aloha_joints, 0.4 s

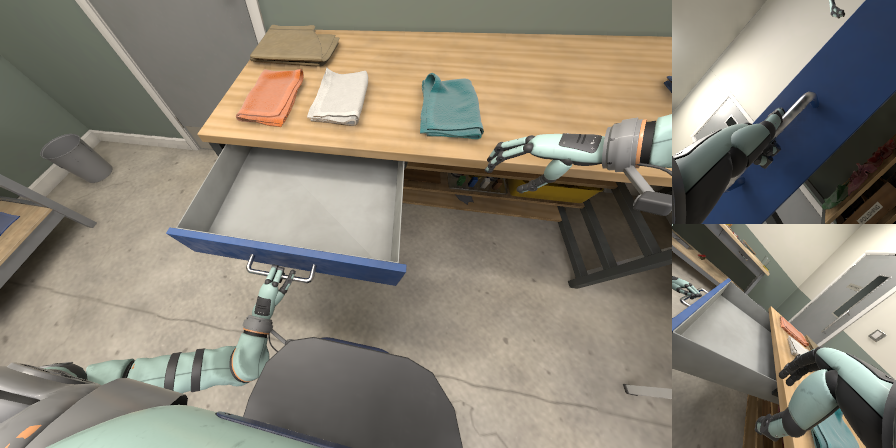R joints 48 75 -22 111 123 -65 -10, 524 -217 907, 11 22 -97, 44 86 25, 52, tips 13 7 105, 18 71 105, 3 71 105. L joints 1 50 -63 116 -70 -87 144, 339 211 672, 84 -1 -54, -54 0 -84, 0, tips 54 -83 63, 19 -50 64, 4 -50 61. Torso joints 142. Base. Head 12 46. Camera 204 16 1232, 47 14 -87, 19 -98 -5
[0.013, 0.879, -1.095, 2.026, -1.221, -1.524, 2.511, 0.00, 0.054, -0.083, 0.063, 0.019, -0.050, 0.064, 0.004, -0.050, 0.061, 0.846, 1.317, -0.382, 1.929, 2.143, -1.138, -0.168, 0.64, 0.013, 0.007, 0.105, 0.018, 0.071, 0.105, 0.003, 0.071, 0.105, 0.142, 0.000, 0.000, 0.000, 0.201, 0.800]

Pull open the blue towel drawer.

[0.001, 0.840, -1.105, 1.971, -1.266, -1.565, 2.533, 0.00, 0.055, -0.081, 0.065, 0.019, -0.047, 0.068, 0.004, -0.047, 0.071, 0.848, 1.320, -0.380, 1.932, 2.144, -1.138, -0.165, 0.65, 0.013, 0.007, 0.105, 0.018, 0.072, 0.105, 0.003, 0.072, 0.105, 0.141, 0.000, 0.000, -0.001, 0.200, 0.800]
